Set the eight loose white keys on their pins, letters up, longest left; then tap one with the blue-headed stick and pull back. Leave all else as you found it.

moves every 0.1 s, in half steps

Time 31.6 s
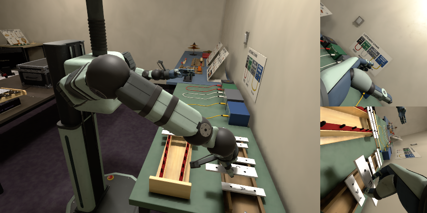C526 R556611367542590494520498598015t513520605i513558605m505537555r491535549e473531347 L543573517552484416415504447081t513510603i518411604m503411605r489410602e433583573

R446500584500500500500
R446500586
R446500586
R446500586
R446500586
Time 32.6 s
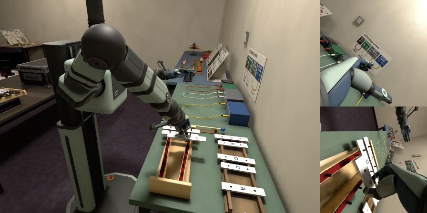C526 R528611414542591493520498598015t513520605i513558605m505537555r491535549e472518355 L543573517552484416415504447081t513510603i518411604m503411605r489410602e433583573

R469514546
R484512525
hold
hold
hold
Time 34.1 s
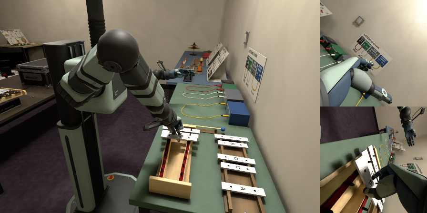C526 R523617420542590494520498598015t513520605i513558605m505537555r491535549e478521358 L543574517552484416415504447081t513510603i518411604m503411605r489410602e433583573

R498508500
R498508498
R498506498
hold
hold
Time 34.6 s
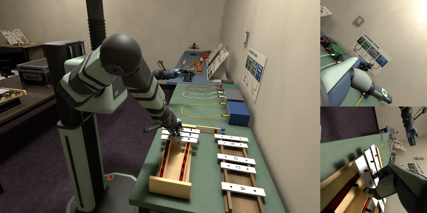C526 R523620420542590493520497598015t513520605i513558605m505537555r491535549e479523358 L543574517552484416415504447081t513510603i518411604m503411605r489410602e433583573

hold
R498500498t500504499i501496499
R498496498t500499500i500499500
R498482498i500501500
R506468500
R535462508t500499500i500501500
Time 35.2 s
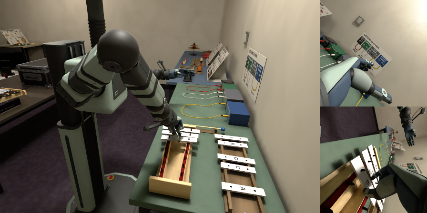C526 R524616420542590494520497598017t513518605i513559605m505537555r491535549e477520358 L543574517552484416415504447081t513510603i518411604m503411605r489410602e433583573

R563466516t500497500i500503500m500500502r500499502
R586480522t500498500m500500505r500499504
R596492526m500500505r500499505
R598498527502498498500m500500504r500500504
R596498526m500500503r500500503
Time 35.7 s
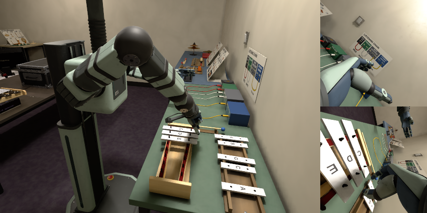C526 R544612425542590493520498598020t513517605i513562605m505537560r491534553e486520369 L543574517552484416415504447081t513510603i518411604m503411605r489410602e433583573

R596498526e547536541
R596498526500500498500e545542543
R596500526
R594506524
R586524522502498496500
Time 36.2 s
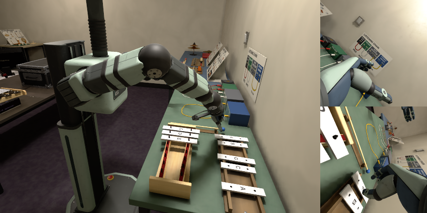C526 R573613433543590493519498598020t513516605i513562605m505537562r491534555e498532382 L543574517552484416415504447081t513510603i518411604m503411605r489410602e433583573

R571540519
R549542511
R526534504
R508518501
hold
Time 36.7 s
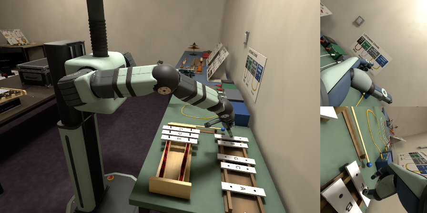C526 R585622436544590494518497598020t513516605i513562605m505537562r491534555e504546390 L543574517552484416415504447081t513510603i518411604m503411605r489410602e433583573

hold
hold
R503510490
R509522485
R507526487
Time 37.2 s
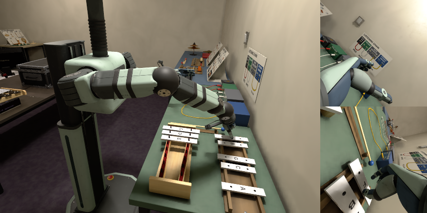C526 R587625434544589494518497598020t513516605i513562605m505537562r491534555e505549390 L543574517552484416415504447081t513510603i518411604m503411605r489410602e433583573

R502522494
R498514498
R496508500
hold
hold
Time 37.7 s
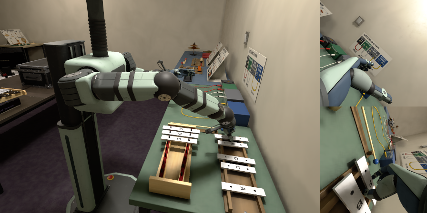C526 R587629434544589494518497598020t513516605i513562605m505537562r491534555e505552391 L543574517552484416415504447081t513510603i518411604m503411605r489410602e433583573

R498498498
hold
Rt500503500i500499500
R498498498t500506500i500496500
Ri500492500
Rt500506500i500496500
Rt500504499i500498499
Rt501508498i501495499m500500498r500500498
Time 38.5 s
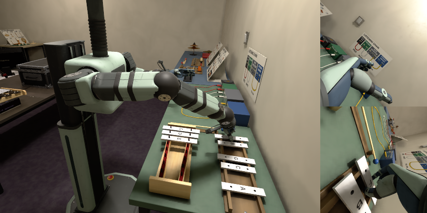C526 R587629434544589494518497598015t513520605i512560605m505537562r491534555e505552391 L543574517552484416415504447081t513510603i518411604m503411605r489410602e433583573

R498496498m500500497
R494480498i501493499r500500497
R488458495t500506499m500500497
R473432490m500500497r500500498
R455420481r500500498
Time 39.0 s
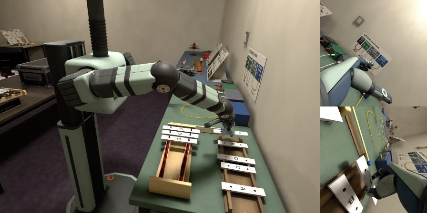C526 R585621433544589494518497598015t513521605i513560605m506537558r491534552e504544388 L543574517552484416415504447081t513510603i518411604m503411605r489410602e433583573

R430434471498502500500e460416447
R407460464498502500500m500500498r500501498
R397482463
R395496461
R393500459
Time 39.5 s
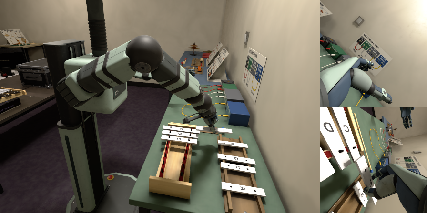C526 R558611423545589494519497598015t513521605i513560605m506537555r491535549e491525372 L543574517552484416415504447081t513510603i518411604m503411605r489410602e433583573

R393500461
R391500461e442476444
R393500461498502500500e440484442
R395502461e436488444
R401506461
